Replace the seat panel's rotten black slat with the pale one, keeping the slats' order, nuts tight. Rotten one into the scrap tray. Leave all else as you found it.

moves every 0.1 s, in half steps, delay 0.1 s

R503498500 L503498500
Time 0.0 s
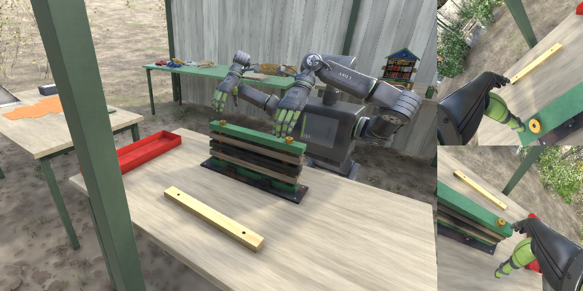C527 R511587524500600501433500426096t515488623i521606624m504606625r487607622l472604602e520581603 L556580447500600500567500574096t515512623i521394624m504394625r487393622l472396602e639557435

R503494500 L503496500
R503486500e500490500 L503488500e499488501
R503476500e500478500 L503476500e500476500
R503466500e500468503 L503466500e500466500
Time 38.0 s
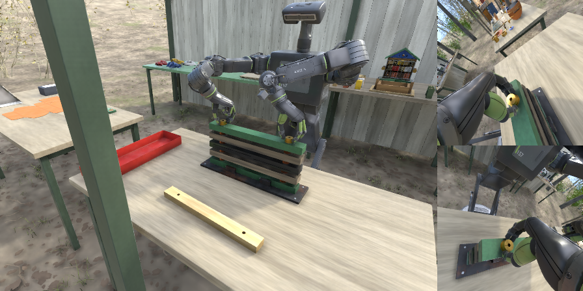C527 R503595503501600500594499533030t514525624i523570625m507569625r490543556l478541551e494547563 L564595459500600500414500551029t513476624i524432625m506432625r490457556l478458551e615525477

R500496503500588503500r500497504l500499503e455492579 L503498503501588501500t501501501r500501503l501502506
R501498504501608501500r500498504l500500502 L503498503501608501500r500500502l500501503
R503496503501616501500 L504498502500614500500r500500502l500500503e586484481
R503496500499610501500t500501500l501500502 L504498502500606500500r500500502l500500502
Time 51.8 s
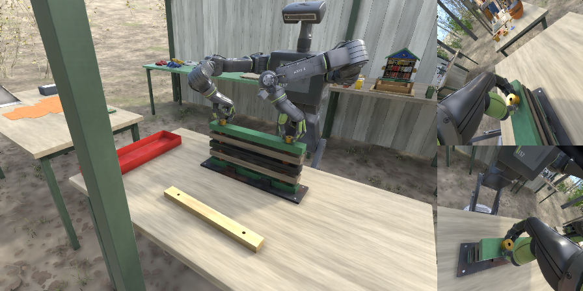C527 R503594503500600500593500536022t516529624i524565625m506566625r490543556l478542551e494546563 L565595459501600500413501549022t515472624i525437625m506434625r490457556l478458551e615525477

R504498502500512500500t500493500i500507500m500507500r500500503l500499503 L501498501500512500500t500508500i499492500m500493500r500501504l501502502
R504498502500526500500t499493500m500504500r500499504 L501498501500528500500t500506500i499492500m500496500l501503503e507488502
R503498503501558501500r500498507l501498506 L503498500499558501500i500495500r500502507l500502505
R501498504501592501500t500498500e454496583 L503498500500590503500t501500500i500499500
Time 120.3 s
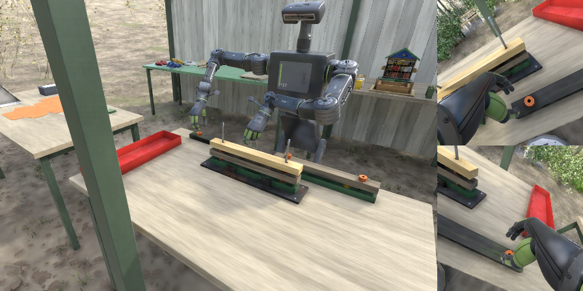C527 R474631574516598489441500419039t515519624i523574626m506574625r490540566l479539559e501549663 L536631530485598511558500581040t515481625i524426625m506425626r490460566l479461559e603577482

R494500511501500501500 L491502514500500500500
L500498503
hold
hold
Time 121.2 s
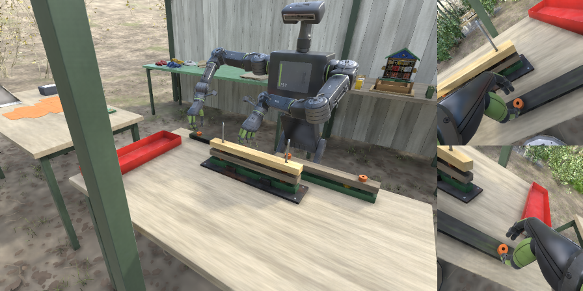C527 R471632578515598490441501419039t515519624i523574626m506574625r490540566l479539559e502548664 L532632534486598511558500581040t515481625i524426625m506425626r490460566l479461559e598578486

hold
hold
R503510500 L501510501
R503522500 L501524501
R501530501 L503532503
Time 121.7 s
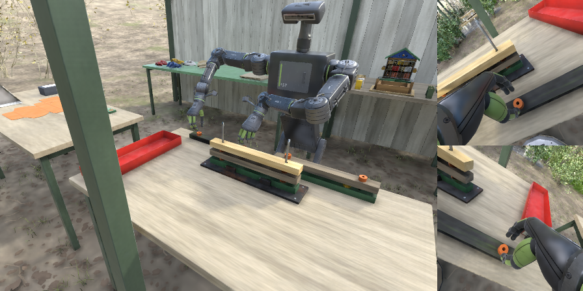C527 R471633578515598490441501419039t515519624i523574626m506574625r490540566l479539559e501549664 L532633534486598511558500581040t515481625i524426625m506425626r490460566l479461559e598578486

R501532501 L503532503
R501530501 L501528501
R503522500 L503522500
L503512500
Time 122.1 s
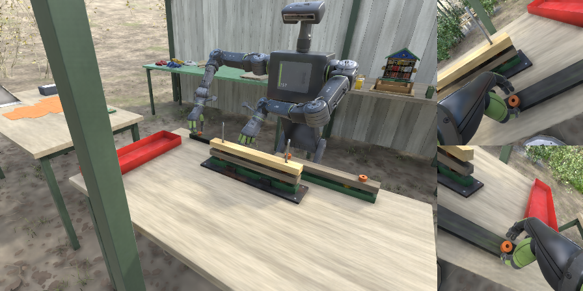C527 R471640578515598490441501419039t515519624i523574626m506574625r490540566l479539559e499550661 L532640534486598511558500581040t515481625i524426625m506425626r490460566l479461559e599582488

R503500500
L503498500
Rt500505500i500494500m500496500 Lt500494500i500505500m500506500
hold
Rt500505500i500494499m500496500 Lt500494500i500505500m500506500
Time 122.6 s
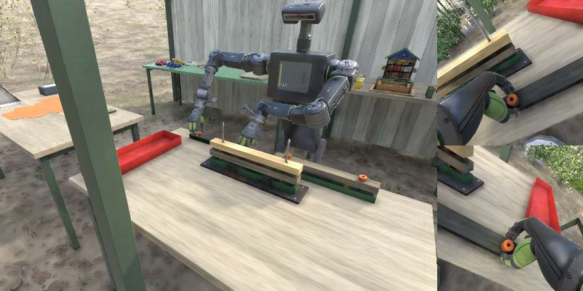C527 R471642578515598490441501419038t515520624i523573626m506573625r490540566l479539559e498551660 L532642534486598511558500581038t515480625i524427625m506426626r490460566l479461559e599583488

Rt500504500i500495499m500496500 Lt500495500i500505500m500500499
Rt500504500i500497500m500496500 Lt500499500i499500500m500502499
Rt500504500m500495500 Lt500495499i500502500m500504499r500500499l500499499
Rt500502500i500501500m500499500 Lt500492498i499503499m500507499r500500497l500500497
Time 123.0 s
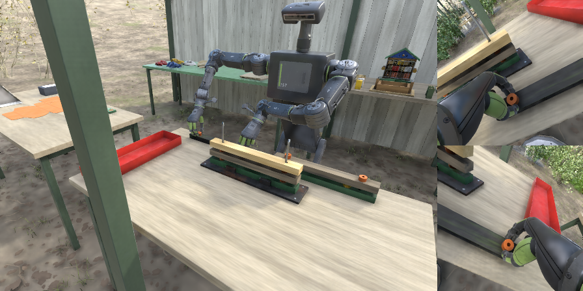C527 R471642578515598490441501419026t515526624i523565625m506568625r490540566l479539559e498551660 L532642534486598511558500581027t515473625i524433625m506430625r490460566l479461559e599583488

Rt501505499i500498499m500499499r500500498l500501498 Lt500499500i500503500m500503500r500499500l500500501
Rt501506498m500499499r500500497l501500497 Lt500498500i500501500m499500500r500500501l500500501
Rt501507498i500495499m500496499l501501497 Lt500494498i500502499m500502499r500500499l500499499
Ri499495499r500500497l501501498 Lt501491498r500500497l501500497
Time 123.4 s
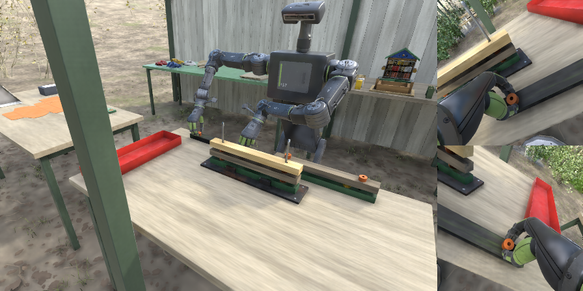C527 R471642578515598490441501419022t515529624i524566625m506567625r490540564l479539558e498551660 L532642534486598511558500581023t515472624i523434625m506434625r490460566l479461559e599583488

Rr500500497l501500498 Li500504499m500504499l501500497
Rt500506499l500500498 Lr500500497l501500498
Rr500500497l500500498 Lr500500497l500500498
Rl500500498 Lt500493498l500500498
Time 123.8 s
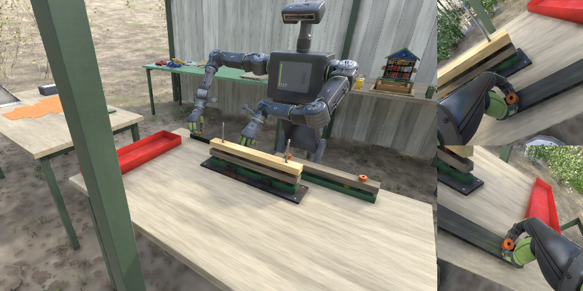C527 R471642578515598490441501419021t515529624i523565625m506565625r490540561l479540555e498551660 L532642534486598511558500581021t516470624i524434625m506434625r490460562l479461556e599583488

Lr500500497l500500498
Rr500501498l500501498
Lr500499497l500499498
L504498499
Rr499501499l500501499
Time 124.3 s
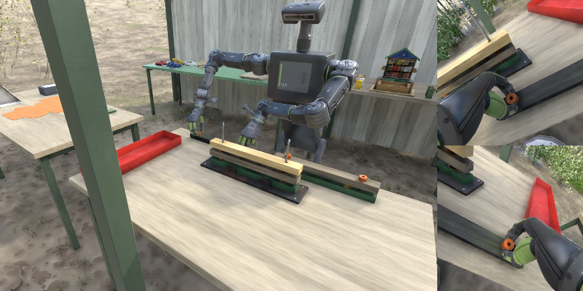C527 R471642578515598490441501419021t515529624i523565625m506565625r490541558l479541552e498551660 L532642534486598511558500581021t515470624i524434625m506434625r490459558l479460553e599583488

Lr499499499l500499499
hold
Rr500501499
R503492500 L501492501r500499499l500499499
R504482499 L501482501
R504466499 L501466499e493480495
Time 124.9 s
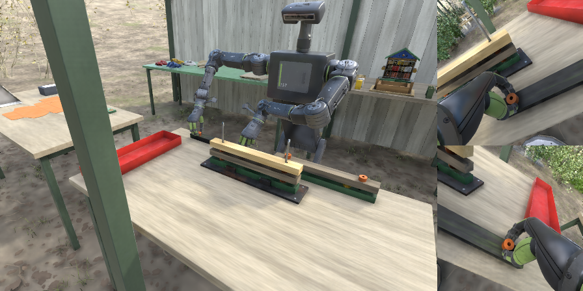C527 R471641578515598490441501419021t515529624i523565625m506565625r490542556l478542551e498551660 L532642534486598511558500581021t515470624i524434625m506434625r490458557l478459551e599583488

R503450494 L503450494e493470490
R502446482 L502448482e502470485
R501456466 L501456466e512472478
R505464449 L503464451e525470468
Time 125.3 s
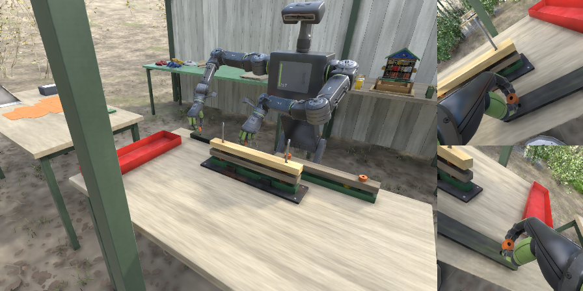C527 R471632576515598490441501420021t515529624i523565625m506565625r490542556l478542551e500549663 L532633532485598511558500581021t515470624i524434625m506434625r490458556l478458551e599578485

R509466437 L508466438
R521458437 L519458438
R536446445 L537448446
R548436452 L550438454
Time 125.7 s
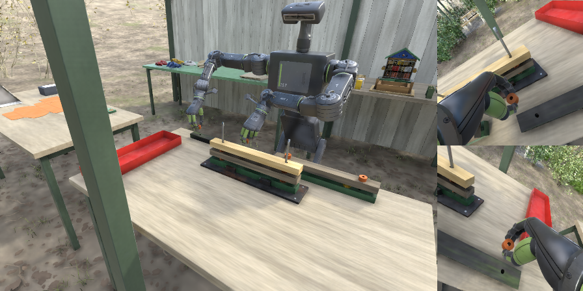C527 R473625564515598490441501419021t515529624i523565625m506565625r490542556l478542551e496551658 L534625520486598511558500581021t515470624i524434625m506434625r490458556l478458551e607571478

R557430453 L555430454e561454463
R558428451 L557428453e568450464
R558426451 L558428451e570450470
R558426451 L560428450
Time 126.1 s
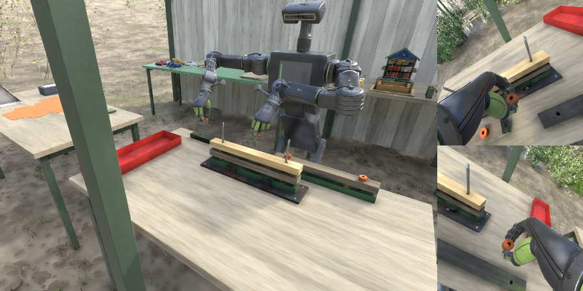C527 R484610553515598490441501419021t515529624i523565625m506565625r490542556l478542551e492552653 L545610509485598511558500581021t515470624i524434625m506434625r490458556l478458551e621562469

R558430451 L558430451
R554432447e464494429 L556432443
R546444441e465492421 L556446431
R533462436 L554462423
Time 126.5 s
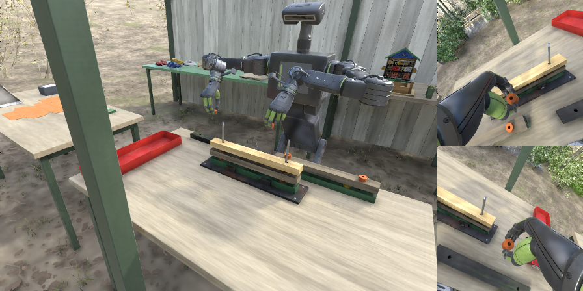C527 R496595542515598490441501419021t515529624i523565625m506565625r490542556l478542551e486554641 L557595497485598510558500581021t515470624i524434625m506434625r490458556l478458551e640553465

R521478434 L550476416
R510486434 L544486410
R507492434499500501500 L543492408
R505494441 L540496414
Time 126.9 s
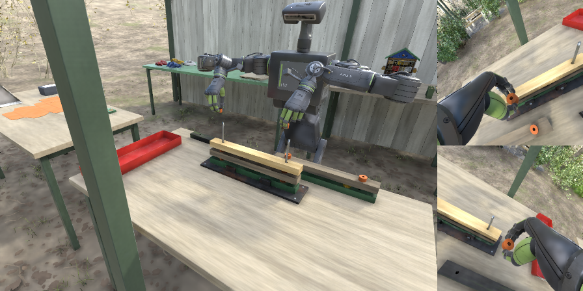C527 R500589527515598490441501419021t515529624i523565625m506565625r490542556l478542551e480553623 L568589478486598510558500581021t515470624i524434625m506434625r490458556l478458551e661551466

R505494449 L537496425
R504496461 L528494444e535498511
R502496473 L518494464
R500498489 L509498481
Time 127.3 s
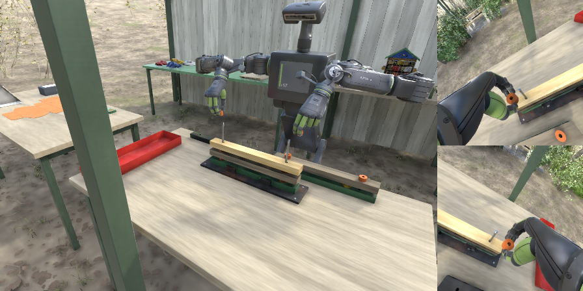C527 R501589515515598490441501419021t515529624i523565625m506565625r490542556l478542551e479554610 L575589462486598511558500581021t515470624i524434625m506434625r490458556l478458551e673552469

R501500499
hold
hold
hold
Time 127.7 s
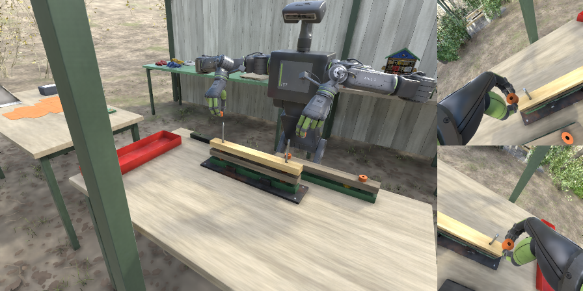C527 R501589513514598490441500419021t515529624i523565625m506565625r490542556l478542551e479554608 L576589459486598510558500581021t515470624i524434625m506434625r490458556l478458551e674552469

hold
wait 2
Lt501493499i499504499m500505498r500499500
R500498503
R498498504 L501496504
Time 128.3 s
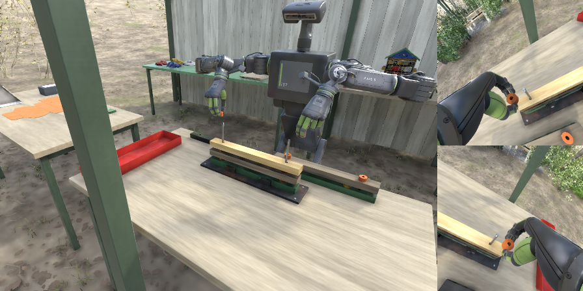C527 R501589513514598490441500419021t515529624i523565625m506565625r490542556l478542551e479554608 L576589459486598510558500581021t515470624i524434625m506434625r490457556l478458551e674552469

hold
L500498503
hold
hold
R505496490 L489498502
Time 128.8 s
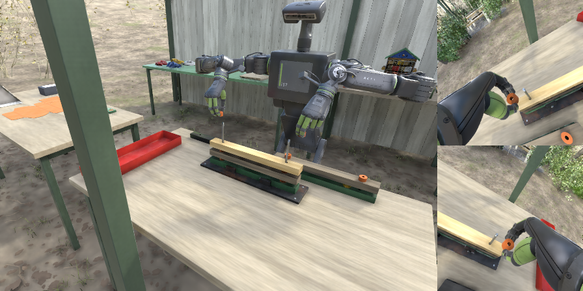C527 R501589514514598490441500419021t515529624i523565625m506565625r490542556l478542551e479554608 L576589459486598510558500581021t516470625i524434625m506435625r490457556l478458551e674552469

R511496476 L474498502
R514498462 L460498501
R516502455 L453500503
R513506467 L465504503
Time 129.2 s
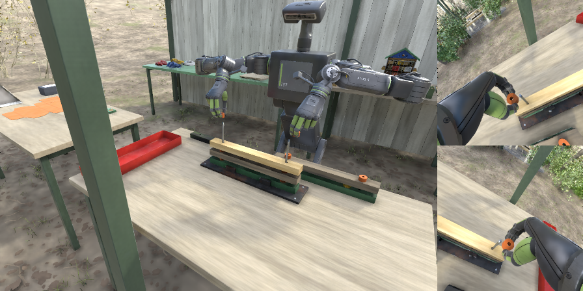C527 R503588507515598490441500419021t515529624i523565625m506565625r490542556l478542551e479554603 L569589459486598510558500581021t516470625i524434625m506435625r490457556l478458551e669552467

R509512483 L481510504
R506514497m500496498r500501500 L496514504e497500497
R503516503e500502500 L501514504
R500516503 L503514503
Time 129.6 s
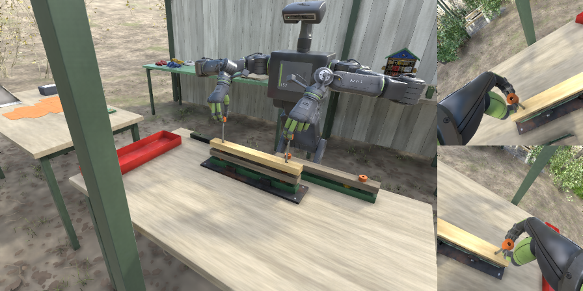C527 R504592503514598490441500419021t515529624i523565625m506565625r490543556l478542551e480555597 L565592460486598510558500581021t516470625i524434625m506435625r490457556l478458551e663552466

R500512500 L501514501
R501508501
R501502501 L500502500
hold
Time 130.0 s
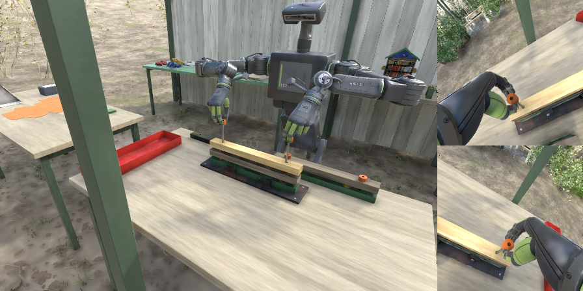C527 R504594503515598490441500419021t515528624i523564625m506565624r490543556l478542551e480556598 L565594459486598510558500581021t516470625i524434625m506435625r490457556l478458551e664554466

hold
R500504503 L501504504
R499512501 L500510503
R499516501 L501516501
R501522501 L501522501t500492498m500503499
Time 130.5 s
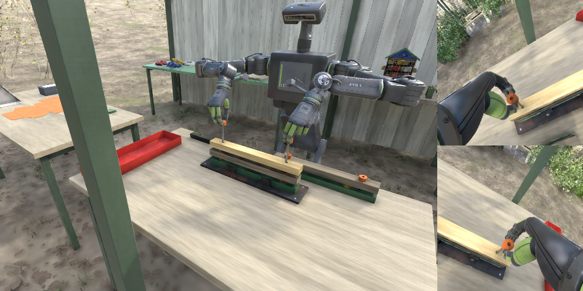C527 R504596503514598490441500419021t515528624i523564625m506565624r490543556l478542551e480556598 L565596460486598510558500581021t516470625i524434625m506435625r490457556l478458551e664554466

R501538501 L501536501
R500552503 L501550501
R500560503 L501558501
R501560501 L501558501
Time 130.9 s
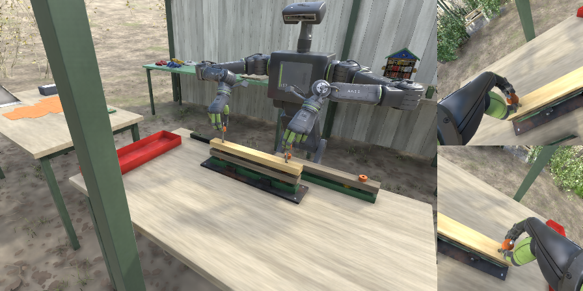C527 R504604503515598490441500419021t515528624i523564625m506565624r490543556l478542551e480560598 L565604460486598510558500581021t515470624i524434625m506434625r490457556l478458551e664558466

R501552501 L500548503
R500540503 L500538503e499512501
R501528501 L501528501
R501516501t501506499i500498500m500498500 L501516501t500494498i499502500m500503499
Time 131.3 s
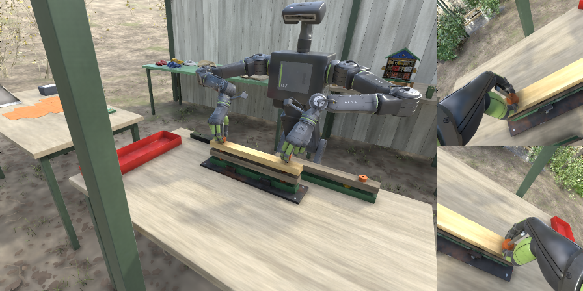C527 R504616503515598490441500419021t515528624i523564625m506565624r490543556l478542551e481566599 L565615460486598510558500581021t515470624i524434625m506434625r490457556l478458551e664563467

R501508504t500502500i500499500m500499500 L501508501t500498500i500501500m500501500
R501508504t500499500i500501500m500502501 L501502501t500501500i500499500m500499500
Rt500497500i500503500m500504501 Lt500503500i500497500m500497500
Rt500495500i500506500m500507501 Lt500505500i500495500m500495500
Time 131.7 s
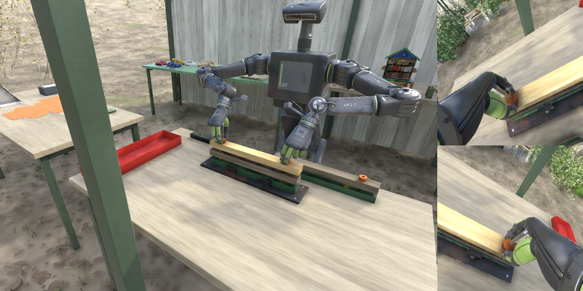C527 R504617503514598489441500419022t515527624i523565625m506564624r490543556l478542551e481567599 L565617459485598510558500581023t515471625i524434625m506434625r490457556l478458551e664564467

Rt500491500i500508500m500511501r500498503l501498502 Lt500511500i500491500m500490500r500502503l500502503
Rt500490500m500513502r500497504l501497503 Lt500508500i500495500m500489501r500503504
Ri500504500m500513502r500498507l500498505 Lm500491501r500501505l501502506
R503506503t500499500m500512503 Lt500501500m500498500r500501503l501500504
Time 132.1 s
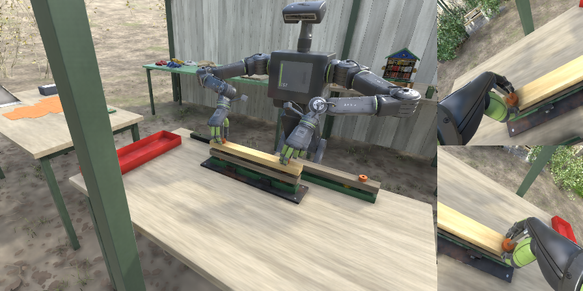C527 R503617503514598489441500419036t515520624i523572625m506569623r490541559l479540553e481567599 L565617459485598510558500581040t515480625i524426625m506425625r490459558l478460553e664564467

R501504504m500512503r500500504l500500503 L503498503m500503500l501500502
R493498510m500510503r500500502 L510492496m500504500r500500502l500500502
R482482516m500497500r500500502l501500502 L522480488r500500502
R474466527m500493499r500500502 L535468484r500500502
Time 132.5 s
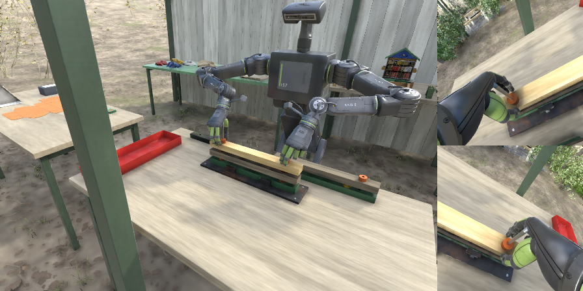C527 R503618504515598490441501419044t515519624i523574625m506582626r490540564l478539557e481567600 L566617459486598511558500581041t515481625i523426625m506424625r490460562l479460557e665563467

R473462536t500492500i500509500m500501499l500500502 L544464486t500506500i500494500m500494500r500500502l500500501
R491470546t500489500i500512500m500508500 L546472506t500511500i500488500m500489500r500500502l501500501
R516484556l500500501 L547482533r500500502
R541494568e500490550 L554492561i500494500
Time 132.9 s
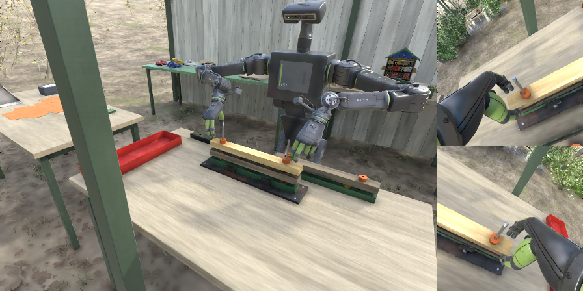C527 R498612511514598490441500419053t515513624i523581625m506582625r490540566l478539559e480563609 L575611457486598510558500581051t515486625i523420625m506420625r490460565l478460558e674560469

R559498576e501490548 L564498575l500501501
R570502561499500499500 L570504561501500501500
R577506535 L577508535503500503500
R584514499499500496500 L582516500506500503500
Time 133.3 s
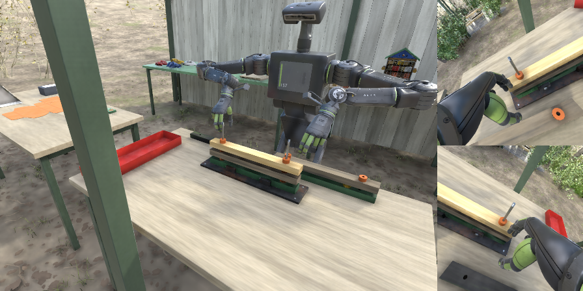C527 R510611526515598489441500419063t515508624i523586625m506586625r490540566l479539559e480562618 L588610470485598510558501581063t515492625i524414625m506414625r490460566l479461560e687559475

R592518469497500494500 L589520469506500503500
R594520454497500494500 L591522454504500504500
R594520448497500494500e520538386 L592522450503500506500
R594520448496500496500e531538387 L592522450503500506500
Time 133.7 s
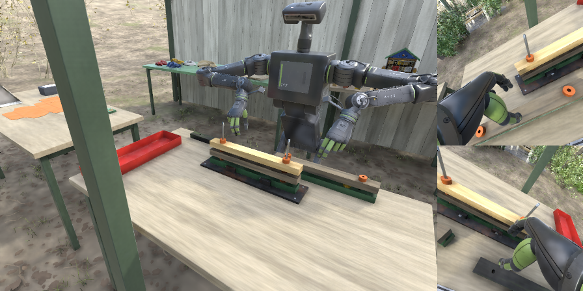C527 R529615521518597487441500419063t515508624i523586625m506586625r490540566l479539559e481569602 L606615466482598513558500581063t515492625i524414625m506414625r490460566l479461560e705555490

R591520451496500496500e541538394 L591520448504500504500
R588520451496500496500e549538403 L590520450504500504500
R590520450495500494500e556538407 L590520450503500506500e524490535
R587520452495500494500e560536420 L584520452503500506500e515496525
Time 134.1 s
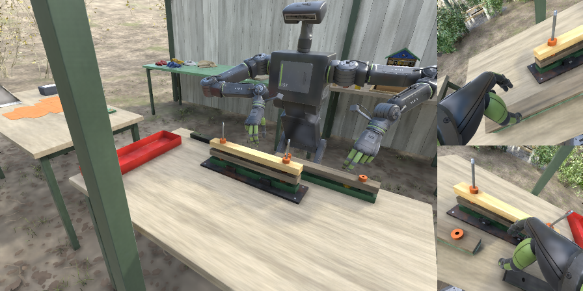C527 R550620509522596485441500419063t515508624i523586625m506586625r490540566l479539559e490578578 L627620454478596516558499581063t515492625i524414625m506414625r490460566l479461560e714549502

R581518458496500496500e561530430 L578518455e509500516
R561510468497500497500 L559512467501502501500
R536506480497500497500 L536506483501502501500
R516502494 L514502495
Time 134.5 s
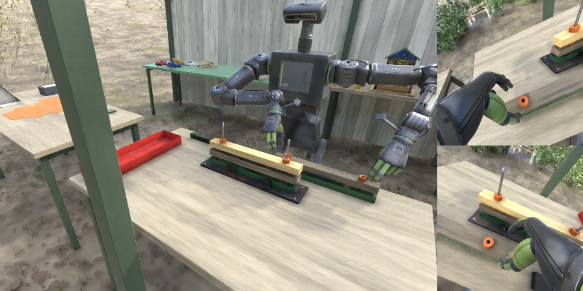C527 R567624499525595482441500419063t515508624i523586625m506586625r490540566l479539559e502584563 L643624444475595518558500581063t515492625i524414625m506414625r490460566l479461560e717549506

hold
L498496504500500500500
hold
hold
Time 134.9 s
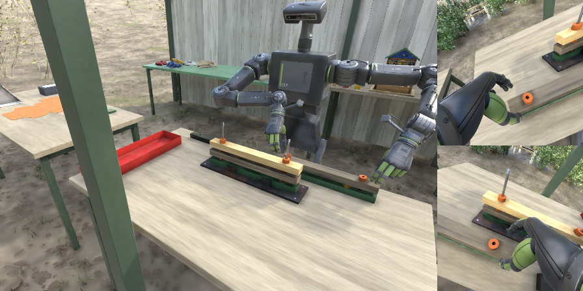C527 R569625498526595482441500419063t515508624i523586625m506586625r490540566l479539559e503585562 L645625443475595519558500581063t515492625i524414625m506414625r490460566l479461560e717549506

R500510503 L497510503
R498524504 L496522504
R497538506 L497536506
R497546503t500507500i500494500m500495500 L498544504t500495500i500505500m500505500
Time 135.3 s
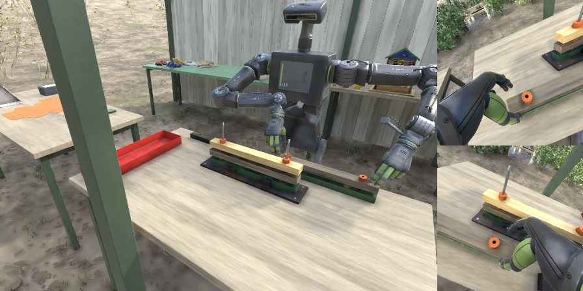C527 R569627498526595482441500419063t515508624i523586625m506586625r490540566l479539559e503587563 L645628443475595519558500581063t515492625i524414625m506414625r490460566l479461560e716550505

R498540504e505516506 L499540501
R500528503m500495500e504508502 L499528501i500505500m500505500
R500514503t500504500i500495500m500495500 L500514503t500496500i500505500m500505500
Rt500504500i500495500m500495500 Lt500496500i500505500m500505500
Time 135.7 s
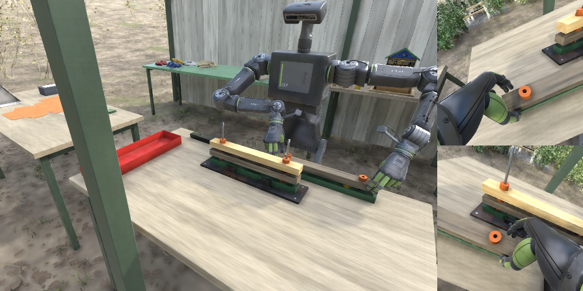C527 R568636498526595482441500419052t515514624i523580625m506581625r490540566l479539559e504590565 L645636443475595519558500581054t515488625i524419625m506419625r490460566l479461560e714551502

Ri500495500m500495500 Lt500496500i500505500m500505500
R499498501t500504500i500496500m500495500 Lt500496500i500505500m500505500
R499498501t500499500i500496500m500495500 Lt500496500i500505500m500505500
Ri500496500m500495500 Lt500501500i500505500m500505500
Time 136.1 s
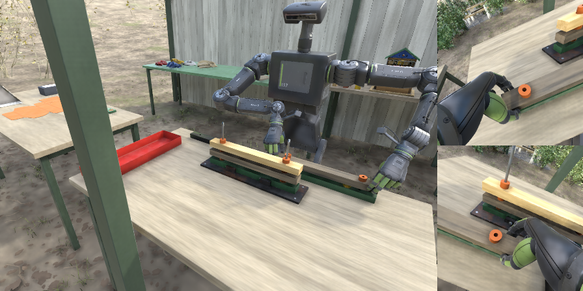C527 R569637498526595482441500419043t515517624i523575625m506575625r490540566l479539559e504590565 L645637443475595519558500581044t515484625i523425625m506425625r490460566l479461560e714551501

Rt500511498i500496499m500495498r500500499 Lt500490498i500505499m500505498
Rt503535490i499486497m499486495r500500497l500500498 Lt503466490i499515496m499514494r500500498l500499498
Rt506553477i498477493m499477490l501500497 Lt506447477i497524492m499523490r500500497l501500497
Rt507556473i497473491m499474488r500500497 Lt507444472i497528490m499526488l501499497
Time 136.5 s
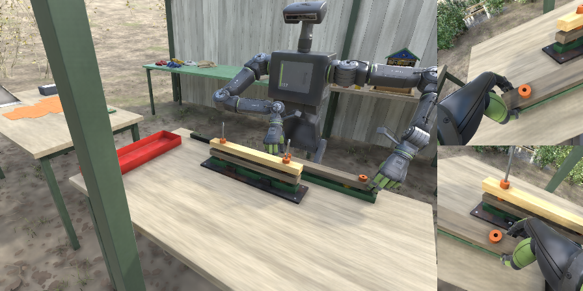C527 R569637498526595482441500419039t515519624i524573625m506573625r490540564l478539558e504590565 L645637443475595519558500581039t515482624i524428625m506428625r490460565l478461559e714551501

Rt507555472i497470490m499471487r500500497l501501497 Lt507444471i497530489m499529487r500500497l501499497
Rr500500497 Lr500500497
Rt507555471r500500497l500500498 Ll500500498
Rr500500497l500500498 Lr500500497l500500498
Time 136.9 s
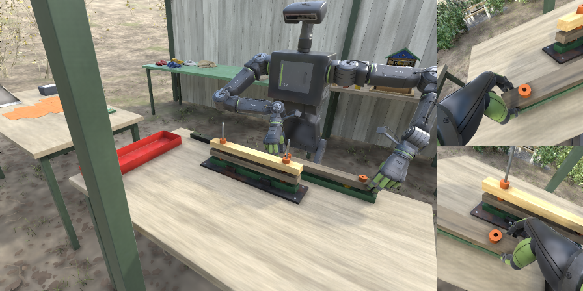C527 R568637498526595482441500419038t516519624i526572625m506572625r490540561l479540555e504590565 L645637443475595519558500581038t515481624i525428625m506428625r490460561l479460555e714551501

L496494504
Rr500501497l500501498 Lr500499497l500499498
hold
hold
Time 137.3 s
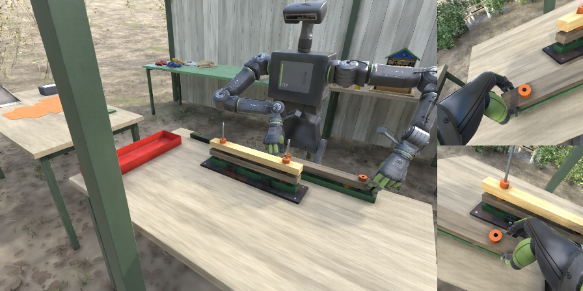C527 R568637498526595482441500419038t516519624i526572625m506572625r490541558l479540553e504590565 L645637443475595519558500581038t515481624i525428625m506428625r490459558l479459553e714551502

R501488501i494471489r499501499l500501499 L498486504r499499499l500499498
R501474501 L498472504
R500456503 L496456504
R494446503i498470489r500502499 L493446504i495530489r500499499
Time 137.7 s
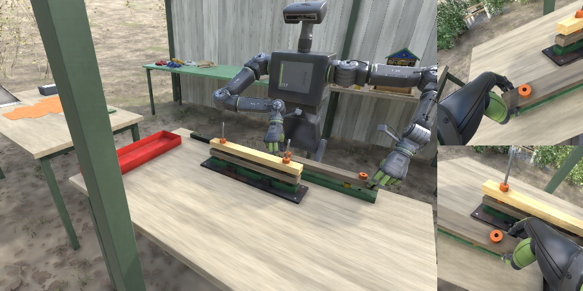C527 R569633498526595482441500419038t514519624i522572625m505573625r490542557l478541552e504590564 L645633443475595519558499581038t515481624i525428625m506428625r490458557l478458551e715551503

R481450504e485470495 L483446505
R467456506 L469454507
R451458512 L451456512
R443452521 L443450521
